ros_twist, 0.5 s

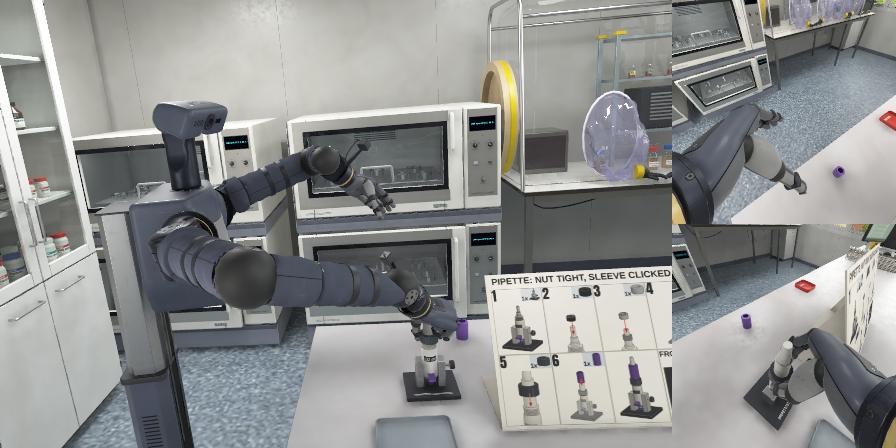R 571 -245 1037, -8 46 -88, 98 19 0, 33, tips 15 22 124, 24 69 125, 6 70 125, -10 43 56, -22 41 51. L 544 71 1244, 49 -22 -84, -42 -91 0, 96, tips 15 12 123, 21 -106 124, 4 -106 125, -13 -107 122, -28 -104 102. Base. Camera 326 -1211 1554, 6 97 -25, 99 -9 -8

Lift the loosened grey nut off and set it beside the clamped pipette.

right_twist: {linear: {x: -0.001, y: -0.001, z: 0.040}, angular: {x: 0.00, y: 0.00, z: 0.00}}
right_gripper: {position: 0.018}
right_thumb: {thumb_x: 0.000, thumb_y: 0.000, thumb_z: 0.000}
right_index: {index_x: 0.000, index_y: 0.000, index_z: 0.000}
right_middle: {middle_x: 0.000, middle_y: 0.000, middle_z: 0.000}
right_ring: {ring_x: 0.000, ring_y: 0.000, ring_z: 0.000}
right_little: {little_x: 0.000, little_y: 0.000, little_z: 0.000}
left_twist: {linear: {x: 0.000, y: 0.000, z: 0.000}, angular: {x: 0.00, y: 0.00, z: 0.00}}
left_gripper: {position: 0.096}
left_thumb: {thumb_x: 0.000, thumb_y: 0.000, thumb_z: 0.000}
left_index: {index_x: 0.000, index_y: 0.000, index_z: 0.000}
left_middle: {middle_x: 0.000, middle_y: 0.000, middle_z: 0.000}
left_ring: {ring_x: 0.000, ring_y: 0.000, ring_z: 0.000}
left_little: {little_x: 0.000, little_y: 0.000, little_z: 0.000}
cmd_vel: {linear: {x: 0.000, y: 0.000}, angular: {z: 0.000}}
